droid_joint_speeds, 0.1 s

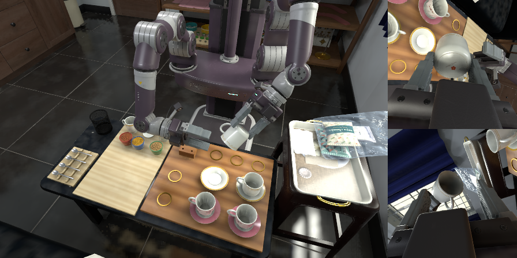R joints -2 43 24 91 -90 -85 127, 460 47 239, 0 100 -9, -27 -8 -96, 84. L joints 17 -4 23 127 79 40 -66, 414 153 287, 50 -50 -71, 12 -77 63, 61. Torso joints 368. Base. Camera 937 179 822, -64 -23 -73, -33 94 -1

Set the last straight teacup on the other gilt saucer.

[0.31, 0.14, -0.15, -0.04, -0.22, -0.51, 1.04, 0.11, -0.64, -0.15, 0.49, -0.05, 1.47, 0.16, -0.99, 0.45, 0.019, 0.000, 0.000, 0.00]
